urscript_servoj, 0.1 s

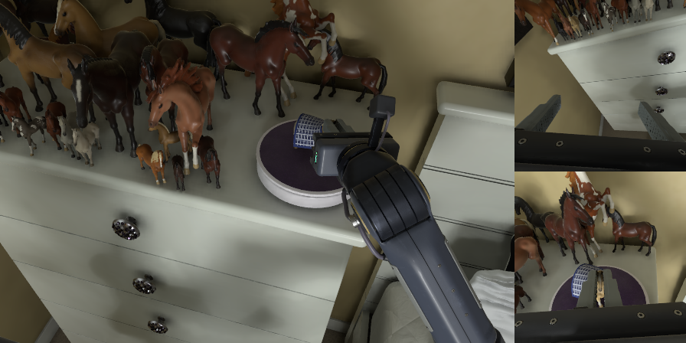R joints 39 53 123 88 79 -74 33, 558 -151 1368, 89 36 -29, 36 -93 -5, 9. L joints 90 -52 -19 112 50 93 71, 148 378 1293, 81 29 -50, 8 -92 -39, 110. Torso joints 522. Camera 18 -160 1790, 68 17 -71, 27 -96 3
servoj([0.6748, 0.9173, 2.1496, 1.5371, 1.3802, -1.2909, 0.5743]) # right
rq_move(235) # right
servoj([1.5789, -0.9124, -0.3354, 1.9590, 0.8709, 1.6267, 1.2409]) # left
rq_move(0) # left
set_torso([0.522])

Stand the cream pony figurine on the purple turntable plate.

servoj([0.6785, 0.9216, 2.1515, 1.5403, 1.3827, -1.2879, 0.5710]) # right
rq_move(239) # right
